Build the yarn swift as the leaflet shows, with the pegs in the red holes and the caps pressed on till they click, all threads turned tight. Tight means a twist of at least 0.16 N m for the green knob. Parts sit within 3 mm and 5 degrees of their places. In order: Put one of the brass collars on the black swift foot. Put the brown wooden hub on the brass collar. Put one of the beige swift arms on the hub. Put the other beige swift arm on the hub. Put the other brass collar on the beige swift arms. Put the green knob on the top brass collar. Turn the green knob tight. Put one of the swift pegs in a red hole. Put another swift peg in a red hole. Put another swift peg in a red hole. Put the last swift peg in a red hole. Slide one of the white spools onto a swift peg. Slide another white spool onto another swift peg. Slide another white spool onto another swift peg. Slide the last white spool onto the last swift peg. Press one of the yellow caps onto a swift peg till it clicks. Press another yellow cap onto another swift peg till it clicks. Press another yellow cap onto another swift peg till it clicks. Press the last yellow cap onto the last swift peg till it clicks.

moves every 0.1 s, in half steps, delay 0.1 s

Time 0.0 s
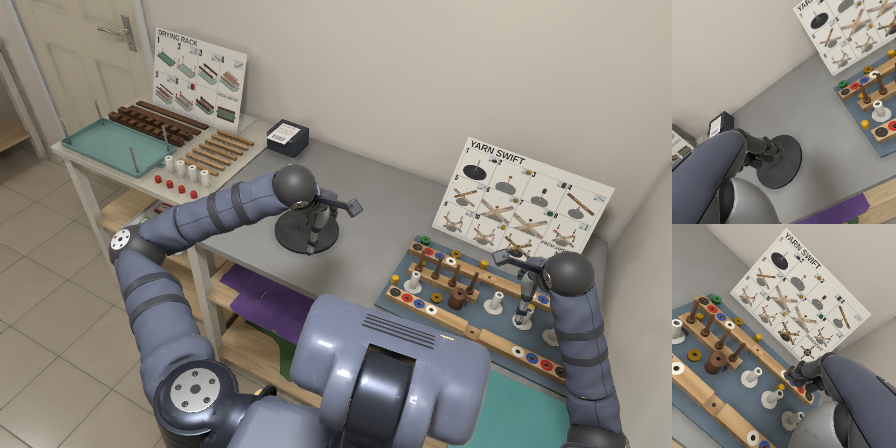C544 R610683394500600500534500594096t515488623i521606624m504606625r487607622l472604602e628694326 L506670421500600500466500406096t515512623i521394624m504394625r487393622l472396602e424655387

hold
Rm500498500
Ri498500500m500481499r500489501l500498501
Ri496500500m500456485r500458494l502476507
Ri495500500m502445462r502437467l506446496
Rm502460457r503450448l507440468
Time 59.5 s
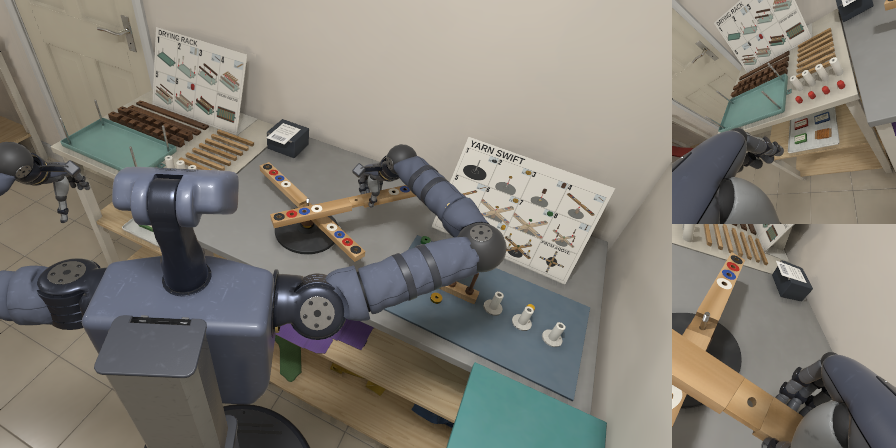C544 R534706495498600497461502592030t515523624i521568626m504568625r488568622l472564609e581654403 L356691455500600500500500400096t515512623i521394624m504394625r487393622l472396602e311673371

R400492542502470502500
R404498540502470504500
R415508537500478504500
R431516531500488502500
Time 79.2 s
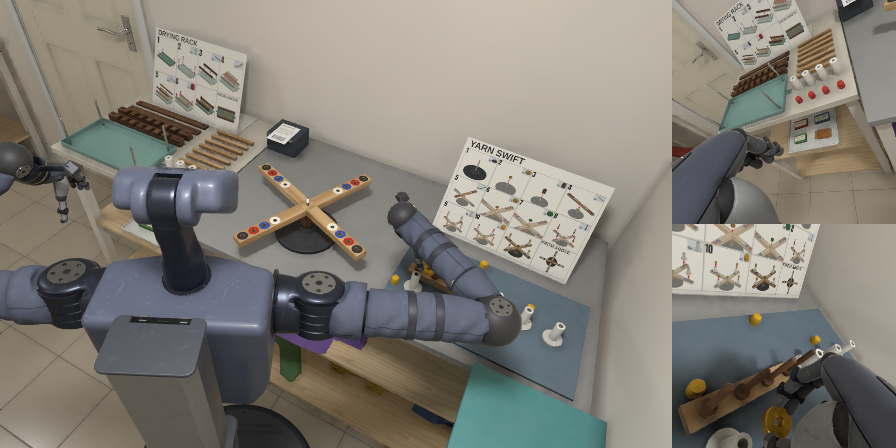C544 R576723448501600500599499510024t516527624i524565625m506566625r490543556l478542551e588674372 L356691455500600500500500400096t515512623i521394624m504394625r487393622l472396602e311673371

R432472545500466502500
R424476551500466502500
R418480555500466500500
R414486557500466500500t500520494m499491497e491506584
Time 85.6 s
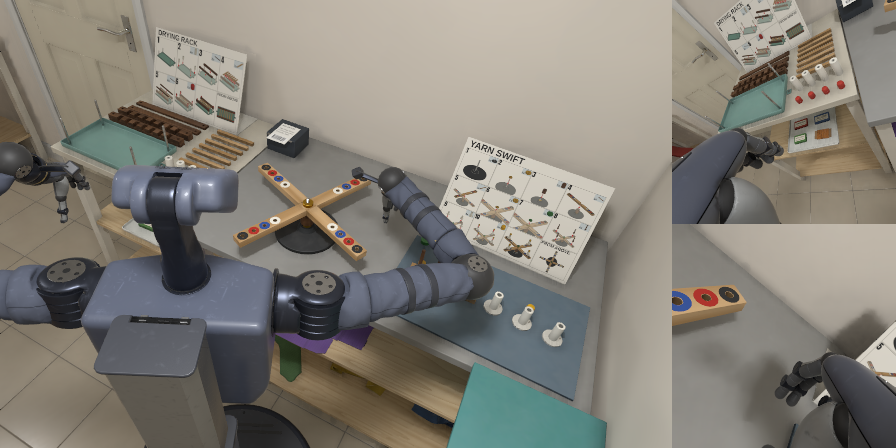C544 R558723497499600501543500590046t515516624i524577625m506577625r490540566l478539560e584680403 L356691455500600500500500400096t515512623i521394624m504394625r487393622l472396602e311672370

R598524490500506498500
R596534492500506500500
R584544493500504500500
R562552494
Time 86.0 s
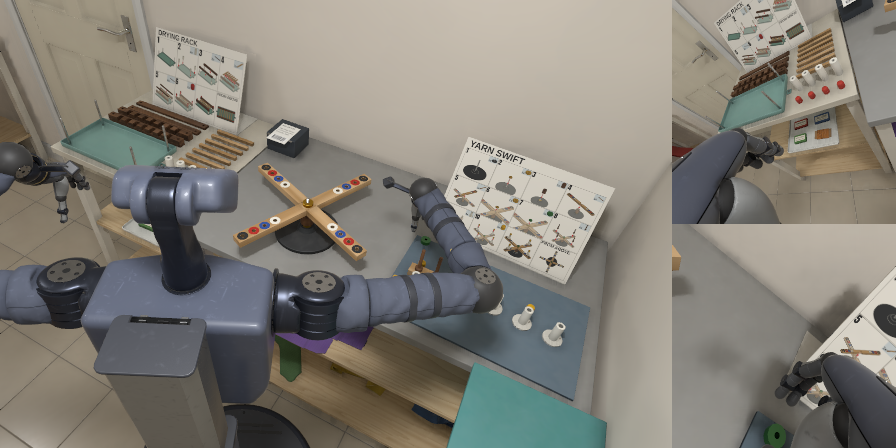C544 R579729495500600500546500589046t515516624i524577625m506577625r490540566l478539560e587679394 L356691455500600500500500400096t515512623i521394624m504394625r487393622l472396602e311672370

R538550495
R518538497
R504524498
hold
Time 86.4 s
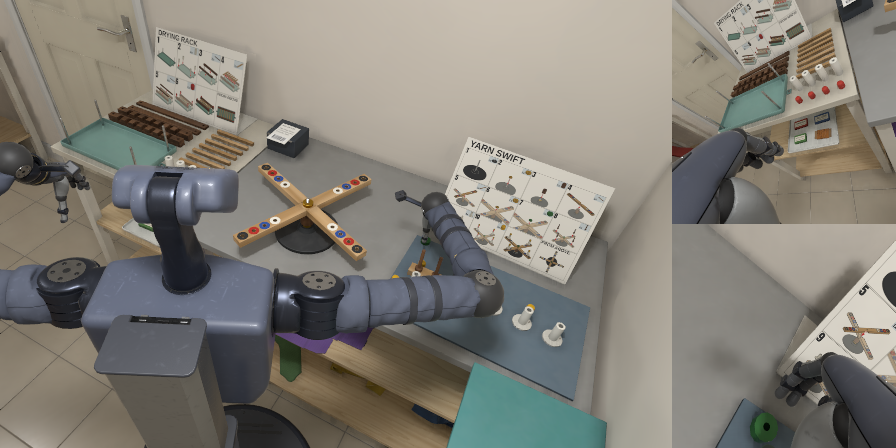C544 R587739494500600500546500589046t515516624i524577625m506577625r490540566l478539560e587680392 L356691455500600500500500400096t515512623i521394624m504394625r487393622l472396602e311672370

R498502500
R500500500
hold
R500504500
R498514500
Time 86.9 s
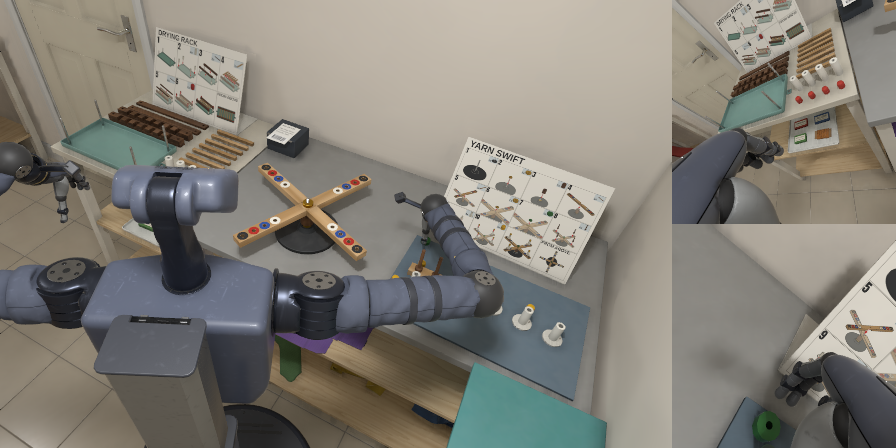C544 R586740494500600500546500589046t515516624i524577625m506577625r490540566l478539560e587680392 L356691455500600500500500400096t515512623i521394624m504394625r487393622l472396602e311672370

R498522500t500505500i500495500m500495500
R498526502
R500522500i500495500m500495500
R500510500t500504500i500495500m500496500
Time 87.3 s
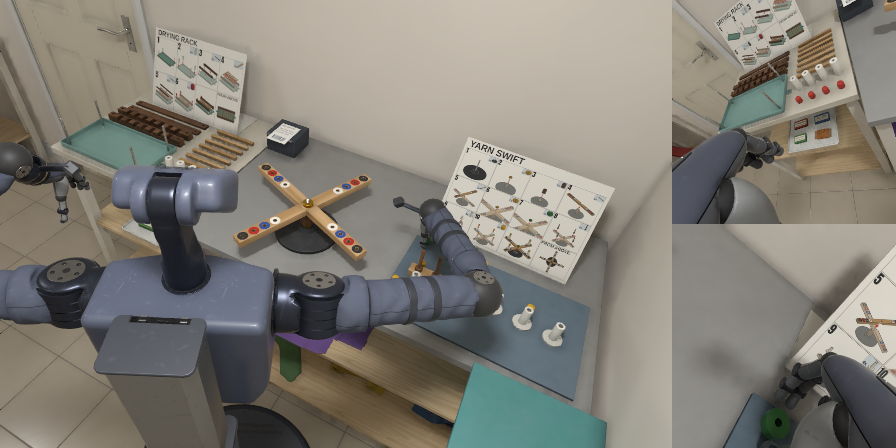C544 R586745494500600500546500589038t515520624i524572625m506573625r490540566l478539560e587681393 L356691455500600500500500400096t515512623i521394624m504394625r487393622l472396602e311672370

Rt500504500i500495500m500496500
R500500500t500504500i500495500m500496500
Rt500504500i500495500m500495500
Rt500504500i500495500m500496500
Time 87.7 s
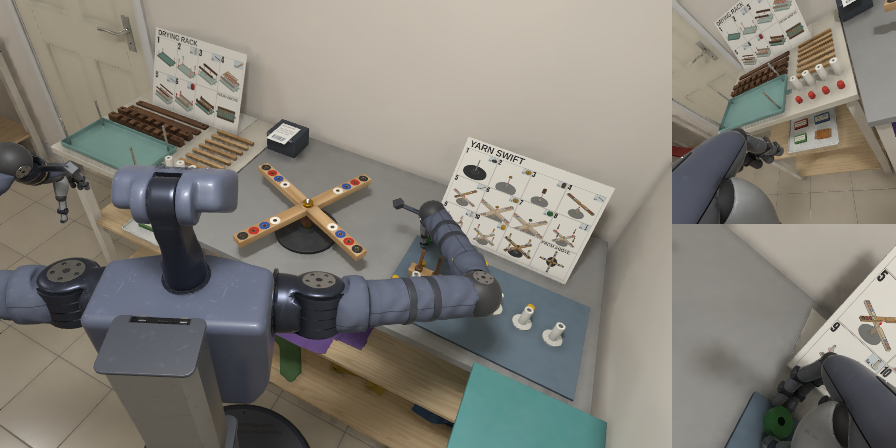C544 R586745494500600500546500589028t515524624i524566625m506568625r490540566l478539560e587681393 L356691455500600500500500400096t515512623i521394624m504394625r487393622l472396602e311672370

Rt500505500i500495500m500495500
Rt500499500i500500499m500495500
Rt500504499i500497499m500499499
Rt501513497i499494498m500497498r500500498l500500498
